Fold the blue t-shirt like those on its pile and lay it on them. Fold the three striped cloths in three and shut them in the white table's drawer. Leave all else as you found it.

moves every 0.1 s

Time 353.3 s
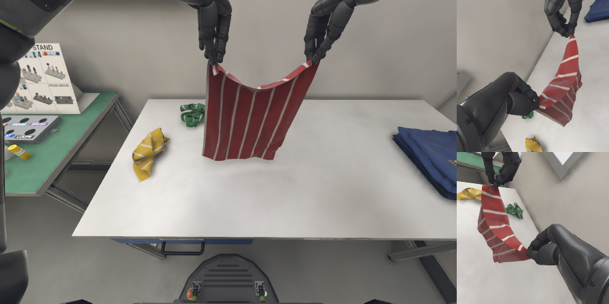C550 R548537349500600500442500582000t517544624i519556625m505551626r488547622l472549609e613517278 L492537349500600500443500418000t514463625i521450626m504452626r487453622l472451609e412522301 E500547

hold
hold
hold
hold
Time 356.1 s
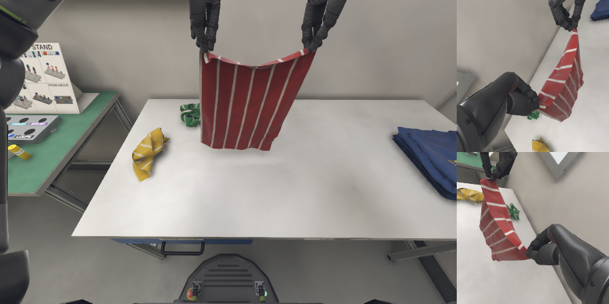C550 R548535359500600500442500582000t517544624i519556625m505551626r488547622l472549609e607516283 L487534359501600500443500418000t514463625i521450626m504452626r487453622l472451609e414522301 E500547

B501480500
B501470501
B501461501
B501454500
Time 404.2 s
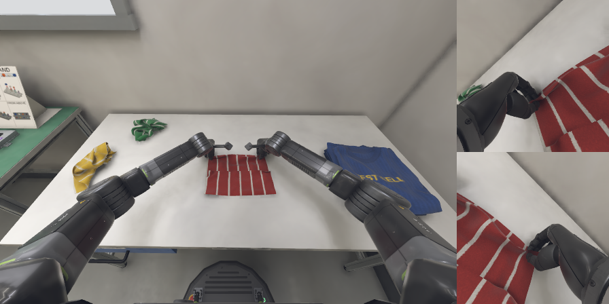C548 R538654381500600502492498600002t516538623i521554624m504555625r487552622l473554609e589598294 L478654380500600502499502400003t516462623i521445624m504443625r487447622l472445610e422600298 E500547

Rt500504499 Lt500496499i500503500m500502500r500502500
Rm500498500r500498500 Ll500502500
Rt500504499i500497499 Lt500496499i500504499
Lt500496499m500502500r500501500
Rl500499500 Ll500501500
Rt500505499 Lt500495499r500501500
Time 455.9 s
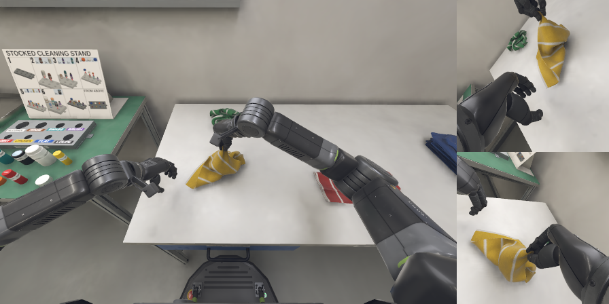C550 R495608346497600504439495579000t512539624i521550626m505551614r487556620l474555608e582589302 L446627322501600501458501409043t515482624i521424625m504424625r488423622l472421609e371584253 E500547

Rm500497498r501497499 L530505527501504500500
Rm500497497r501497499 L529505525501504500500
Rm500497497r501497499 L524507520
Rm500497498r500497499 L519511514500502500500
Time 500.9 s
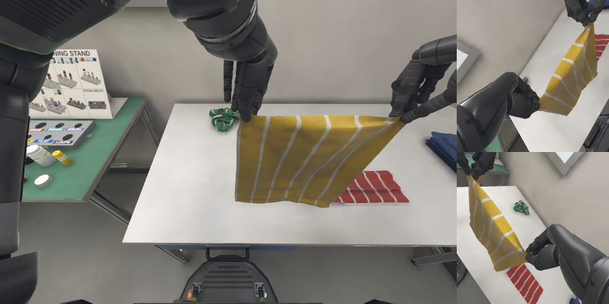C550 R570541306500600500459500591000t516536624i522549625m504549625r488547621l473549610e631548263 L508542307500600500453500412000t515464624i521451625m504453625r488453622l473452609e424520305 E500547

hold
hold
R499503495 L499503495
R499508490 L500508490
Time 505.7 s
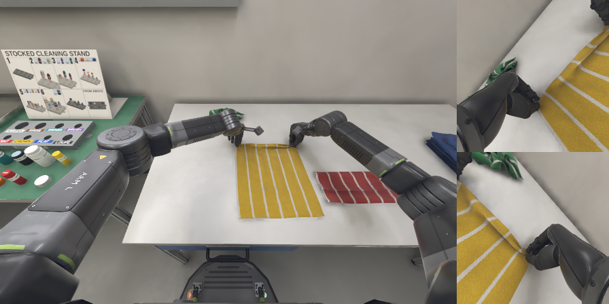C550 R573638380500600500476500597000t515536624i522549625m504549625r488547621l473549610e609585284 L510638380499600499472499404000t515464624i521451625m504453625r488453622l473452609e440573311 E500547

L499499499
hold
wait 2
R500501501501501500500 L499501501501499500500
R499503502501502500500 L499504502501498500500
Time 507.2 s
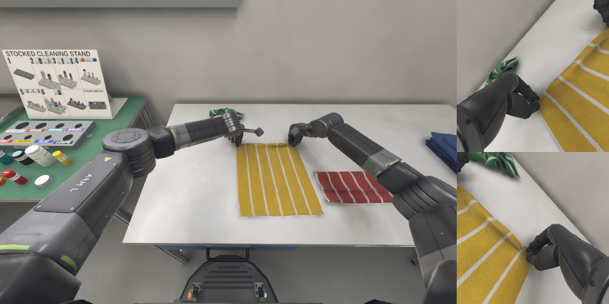C550 R573640382500600501479499598004t515535624i521554626m504554625r487555622l471556610e608586285 L510641382500600502476502403003t515465624i521448626m504445626r487444623l471444610e442574311 E500547

Rt500481500i500523499m500518500 Lt500519501i500476500m500479500r501481500l501481499
Rt500489500i499519498m500514500r501509498 Lt500517500i500481497r501493498l501490499
Ri499513498r500505499l501505499 Lt500512499i500490498r501497498l501495499
Rt500498500i500503500 Lt500510500i500497500
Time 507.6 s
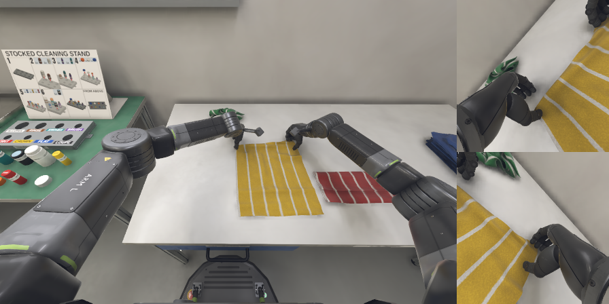C550 R573640382500600501479499598044t515518624i521579624m504575625r488574622l472577610e608586285 L510641382500600502476501403045t515483624i521423625m504424626r488426622l472423609e442574311 E500547

Ri500497501r500503500 Li500501500
Rt499498500
Lt501502500i500501500
R499499501 L499501500t501500500
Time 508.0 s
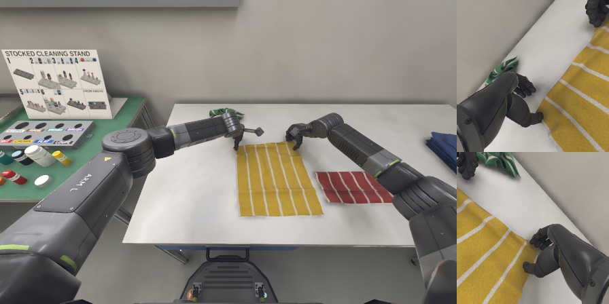C550 R573640381500600501479499598044t515517624i521577625m504576625r487577622l472579609e608586285 L510640382500600501476501403049t514488624i521424625m504424626r488423621l472422609e442574311 E500547

R499499502 L499501501t501499501
R498499503 L500501502t501498501
R498499503 L500501502t501496501
R498499503 L500502502t501494500
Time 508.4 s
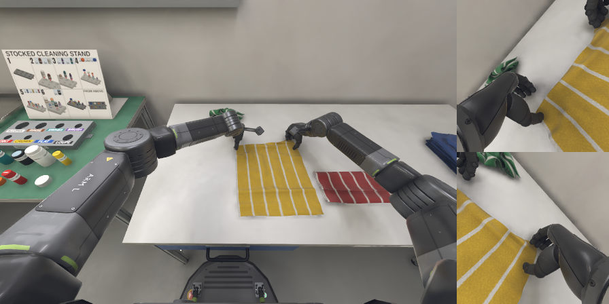C550 R572640383500600501479499598045t515516624i521576625m504576625r487577622l472579609e607586286 L510640383500600501476501403049t515488625i521424625m504424626r488423621l472422609e443574311 E500547

R499499503t500501501 L499502503t501494500
R499499503 L499502503t501494500
R499499503t500502500 L499502503t501494500
R498500503t501503500 L499502502
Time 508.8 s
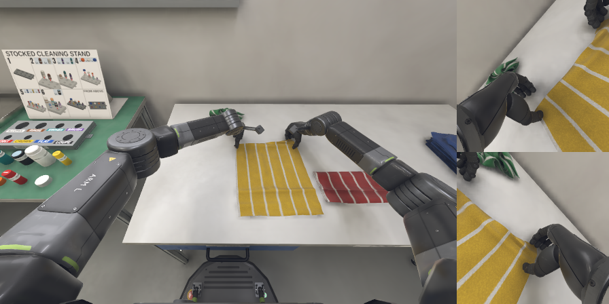C550 R572640384500600501479499598046t514515625i521576625m504576625r487577622l472579609e606586287 L511640385500600501476501403046t515484625i521424625m504424626r488423621l472422609e445574311 E500547

R498500503 L500502502t501495500
R498499503 L500502502
R498499502 L500502503
R498500502 L499502503
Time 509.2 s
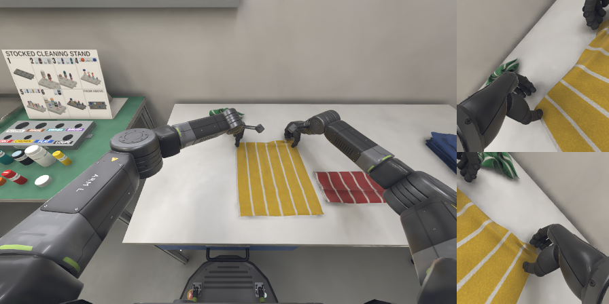C550 R572640386500600501479499598044t515517625i521576625m504576625r487577622l472579609e604586288 L511640386500600501476501403042t515481625i521424625m504424626r488423621l472422609e447575311 E500547

R499500503 L499502502t500498499
R499500503t500502499 L499502502
R499499503 L499501503t500499499
R499495502 L499497502
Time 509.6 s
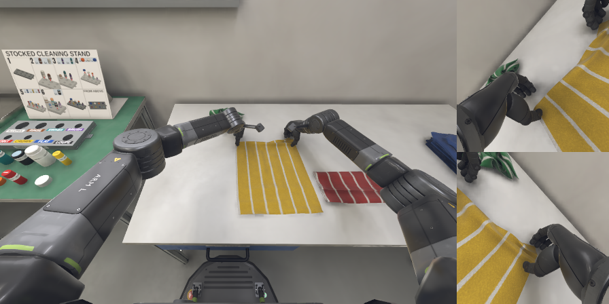C550 R572640387500600501479499598043t515518624i521576625m504576625r487577622l472579609e603586289 L511640388500600501476501403042t515481624i521424625m504424626r488423621l472422609e448575311 E500547

R499489501 L499491501t500500501
R499482500t500499500 L498484501t500501501e497489503
R499478500 L498479500
R500478500 L498478500t500502500
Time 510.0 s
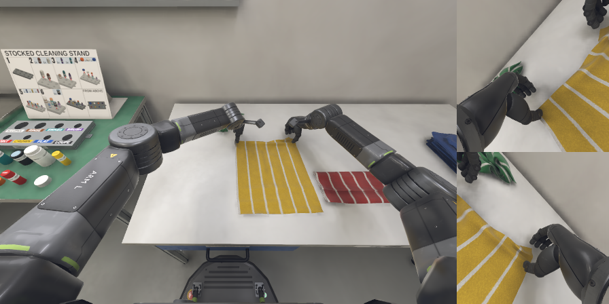C550 R572634387500600501479499598043t515519624i521576625m504576625r487577622l472579609e604584289 L511635388500600502476501403042t515481624i521424625m504424626r488423621l472422609e447571311 E500547

R500481501t500499500e502490503 L499481500
R500485501 L498485501t500501500
R500489500 L498489500
R499493499
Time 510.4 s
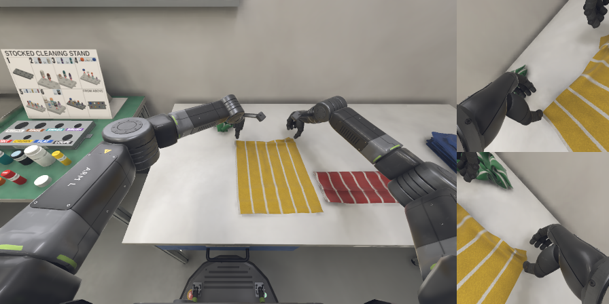C550 R572628388500600501479498598043t515518624i521576625m504576625r487577622l472579609e605581290 L511629389500600502476501403044t515483624i521424625m504424626r488423621l472422609e446568312 E500547

L500497499
R499499499
hold
R498499499t500502500i500497500m500497500r500497500l500498500 L497498499
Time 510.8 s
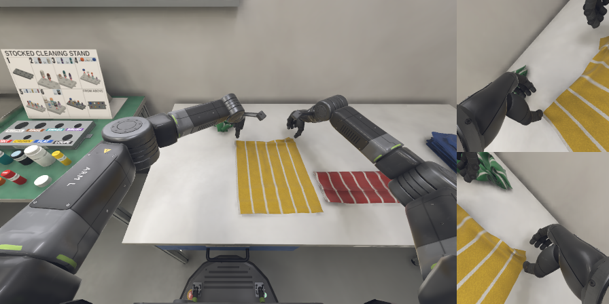C550 R572628388500600501479499598043t515518624i521576625m504576625r487577622l472579609e605580290 L511629389500600502476501403044t515483624i521424625m504424626r488423621l472422609e446568312 E500547

R494497499501499500500t500504500i500495500m500495500r500495500l500496500 L491494497
R489495500501498500500l500496500 L482490495
R482493500501497499500t500501500i500499500m501500500l500497500 L472485492
R478491500501496499500t500505500i500498500m500499500 L465482490
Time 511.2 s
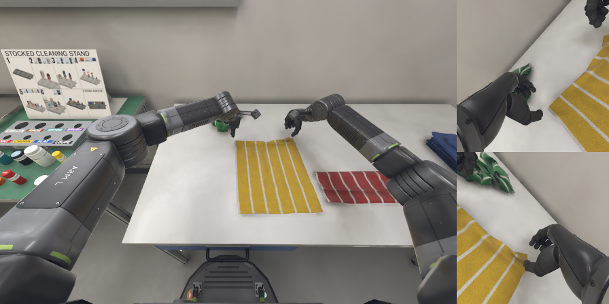C550 R568627389500600502476498597036t515521624i521572625m504572625r488572622l472574609e604580291 L504625387500600502476502403044t515483624i521424625m504424626r488423621l472422609e437566312 E500547

R476490500502495500500t500499500i501500500m500500501 L462480489500501499500e459488496
R476490501502494500500t500503500i500497500m500498500 L462479489e460486494
R476490501501494499500t500499500i500500501m500499500 L462479490499501500500
R476491501501495499500i499500500 L462481490
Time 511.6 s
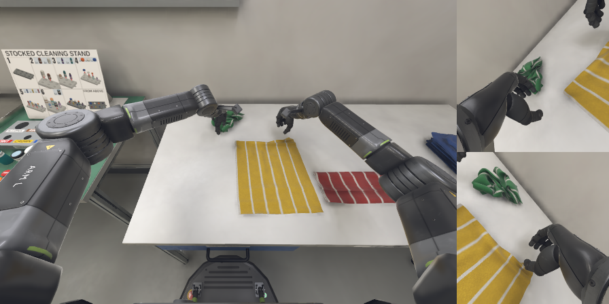C550 R558623389500600504469496595032t515523624i521570626m504571625r488572622l472574609e601580294 L489617383500600502475502403044t515483624i521424625m504424626r488423621l472422609e419561310 E500547

R471492502502494500500i500501500 L461480489500502500500
R466494503502492500500 L461482488500504500500
R462494505503490499500 L461482488500506500500
R461494506503490499500 L461482489499506500500e468490483
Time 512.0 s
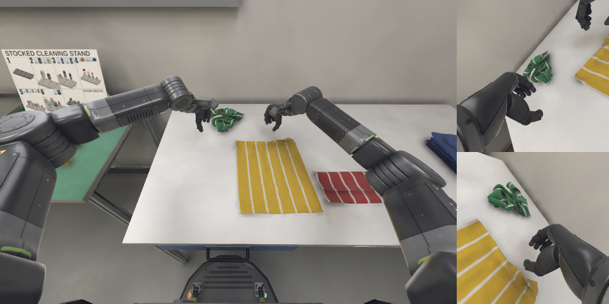C550 R545621391500600507458493590034t515522624i521571626m504571625r488572622l472574609e594580298 L472609378500600502470502405044t515483624i521424625m504424626r488423621l472422609e403558303 E500547

R461494506503490499500 L462482489499505500500e470489482
R461495505503490499500 L461482488500505500500
R462494505503490499500e476495512 L461483488500506500500
R461495505503490499500e474494512 L462483488500506500500
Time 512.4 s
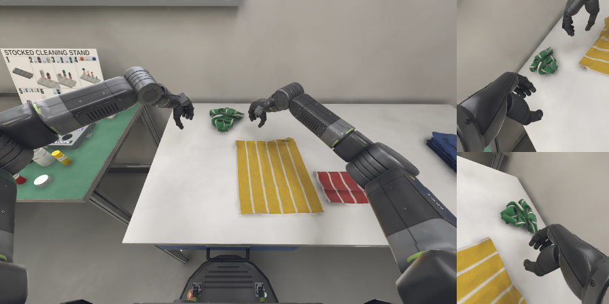C550 R530619394501599511446491584034t515522624i521571626m504571625r488572622l472574609e585579304 L458603374501600502463502407044t515483624i521424625m504424626r488423621l472422609e390554294 E500547

R461496507503491499500 L468485489499505500500
R461497509503491499500 L475489490499504500500
R461498511502491499500 L481492491500504500500
R461498512502491499500 L484495492500504501500
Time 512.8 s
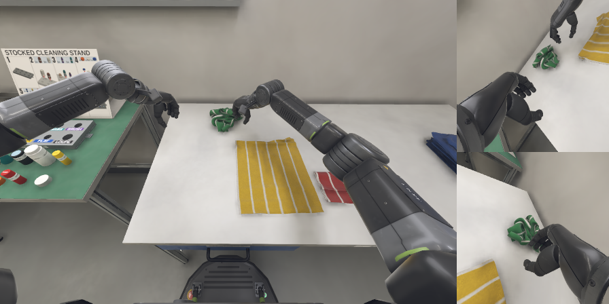C550 R511618399501599515434489574034t515522624i521571626m504571625r488572622l472574609e570577309 L444597370501600502456502410044t515483624i521424625m504424626r488423621l472422609e383553286 E500547

R460498512502491499500 L486496492500504501500
R461499512502492499500 L487495492500504500500
R467499509502493499500 L489495493
R478498506501495499500 L492496494499502500500
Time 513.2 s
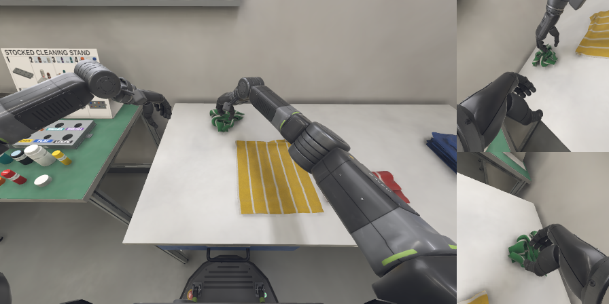C550 R495618404500599517425489565034t515522624i521571626m504571625r488572622l472574609e548570312 L438596367501600502451502413044t515483624i521424625m504424626r488423621l472422609e380553282 E500547

R490498503
hold
R503500499501500500500
hold
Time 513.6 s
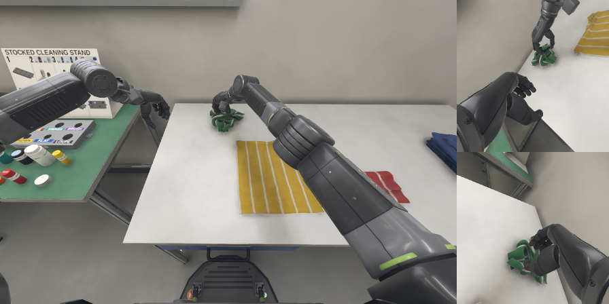C550 R492618405500599517423489563034t515522624i521571626m504571625r488572622l472574609e540566311 L437595366501600501450501413044t515483624i521424625m504424626r488423621l472422609e379553282 E500547

hold
R501498497
hold
hold
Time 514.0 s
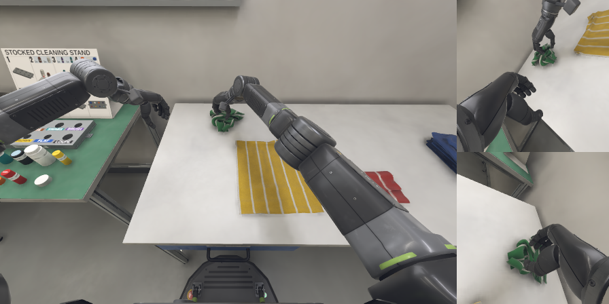C550 R492618405501598517423489563034t515522624i521571626m504571625r488572622l472574609e541567311 L437595366501600501450501413044t515483624i521424625m504424626r488423621l472422609e379553281 E500547

L502499499
hold
hold
hold
R501501498 L502501499e500506500
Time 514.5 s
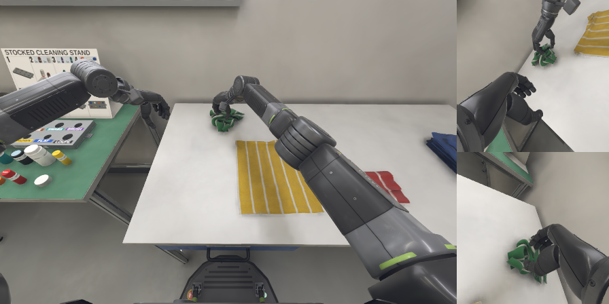C550 R492618405500598517423489563034t515522624i521571626m504571625r488572622l472574609e541567311 L437596366501600501450501413044t515483624i521424625m504424626r488423621l472422609e379553282 E500547

R501509498e500512501 L502508499e501524502
R501519498e502526502 L501518499e502541504
R501527499499500500500e502534502 L500526499e502549504
R501526499e504538503 L501525500e502547504
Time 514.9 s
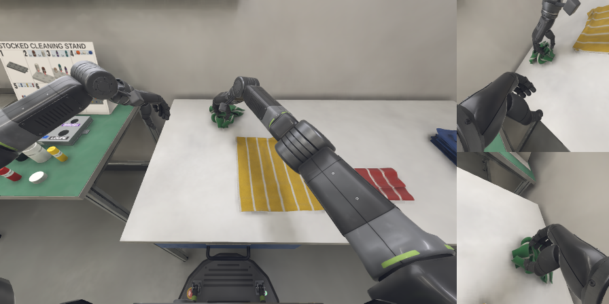C551 R492620403500599517423489563034t515522624i521571626m504571625r488572622l472574609e542571310 L437598364501600501450501413044t515483624i521424625m504424626r488423621l472422609e380562281 E500547

R501521499e507538503 L501521500e502541505
R502518498e507539503 L501519499e503540505
R502513498e505537503 L501514498e503539506
R501507498e503531503 L501507498e504535506
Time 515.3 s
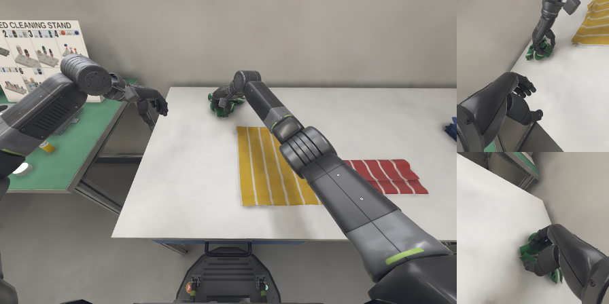C553 R492618398500599517423490563034t515522624i521571626m504571625r488572622l472574609e545577306 L437596359501600501450501413044t515483624i521424625m504424626r488423621l472422609e380569277 E500547

R501498499501500500500e499515501 L501500498e504520505
Re498502500 L501497498e503507502
hold
hold
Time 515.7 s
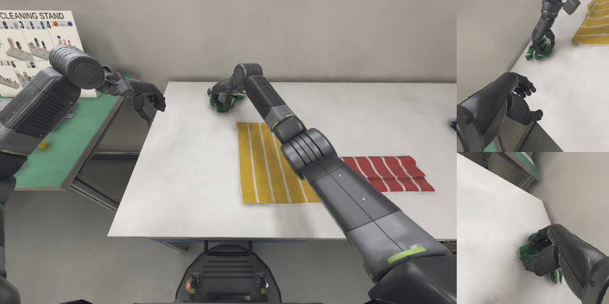C554 R492615396500598518423489563034t515522624i521571626m504571625r488572622l472574609e546579305 L437593357501600501450501413044t515483624i521424625m504424626r488423621l472422609e381571277 E500547

hold
R501504500
R502506500
R503508500e501498501
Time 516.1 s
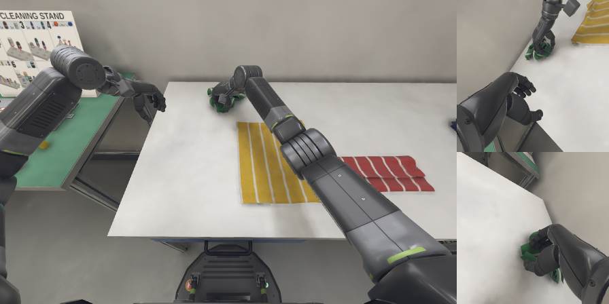C554 R492617397500598517423489563034t515522624i521571626m504571625r488572622l472574609e545579305 L437593357501600501450501413044t515483624i521424625m504424626r488423621l472422609e381571277 E500547

R504507500e502497501
R504504500
R502500499500500501500
hold
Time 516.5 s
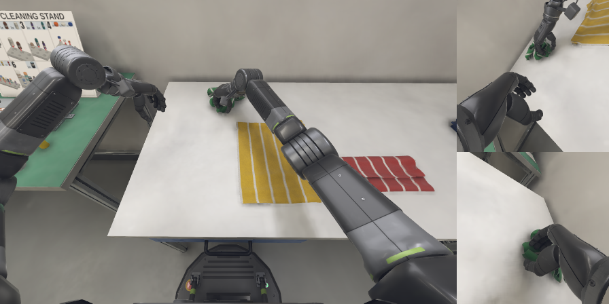C554 R493619397500598517423489563034t515522624i521571626m504571625r488572622l472574609e546579305 L437593357501600501450501413044t515483624i521424625m504424626r488423621l472422609e381571277 E500547

hold
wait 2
R502499498
hold
hold
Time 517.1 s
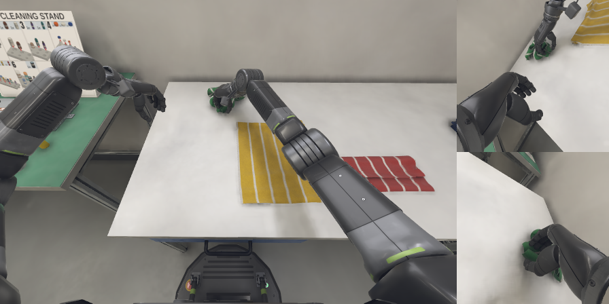C554 R494619397500598517423489563034t515522624i521571626m504571625r488572622l472574609e547579305 L437593357501600501450501413044t515483624i521424625m504424626r488423621l472422609e381571277 E500547

R501499498
hold
hold
Rt500504501i500494500m500495500r500495500l500495500
hold
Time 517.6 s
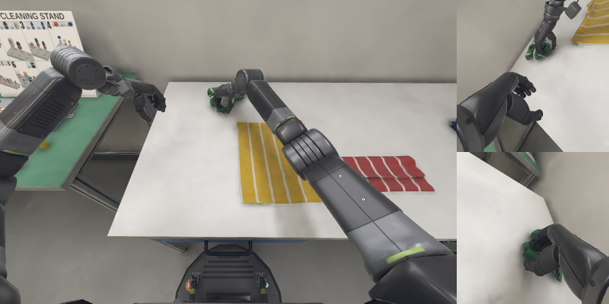C554 R494619397500598517423489563033t515522624i521571626m504570625r488572622l472573609e547579305 L437593357501600501450501413044t515483624i521424625m504424626r488423621l472422609e381571277 E500547

Rt500505500i500494500m500495500r500495500l500495500
Rt500506500i500494500m500495500r500495500l500495500
Rt500506500i500494500m500495500r500495500l500495500
Rt500505500i500494500m500494500r500495500l500494500
